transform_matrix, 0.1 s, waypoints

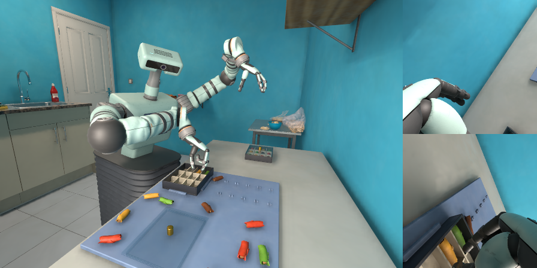R 493 -122 44, 8 -31 -95, 97 25 0, 9, tips 13 24 104, 13 54 105, 6 36 58. L 561 160 318, 0 0 -100, -100 0 0, 81, tips 13 10 103, 18 -89 104, 3 -90 105. Camera 868 -657 329, -55 80 -24, 82 57 2
right matrix: -0.239 0.968 0.081 0.493 0.916 0.253 -0.311 -0.122 -0.321 0.000 -0.947 0.044; gripper: 0.009; thumb: 0.013 0.024 0.104; index: 0.013 0.054 0.105; middle: 0.006 0.036 0.058
left matrix: 0.000 -1.000 -0.001 0.561 -1.000 0.000 0.000 0.160 0.000 0.001 -1.000 0.318; gripper: 0.081; thumb: 0.013 0.010 0.103; index: 0.018 -0.089 0.104; middle: 0.003 -0.090 0.105

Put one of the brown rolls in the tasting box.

right matrix: -0.362 0.928 0.088 0.513 0.896 0.373 -0.242 -0.142 -0.258 -0.009 -0.966 0.061; gripper: 0.013; thumb: 0.013 0.021 0.104; index: 0.013 0.057 0.105; middle: 0.006 0.036 0.060
left matrix: 0.000 -1.000 -0.001 0.561 -1.000 0.000 0.001 0.159 -0.001 0.001 -1.000 0.318
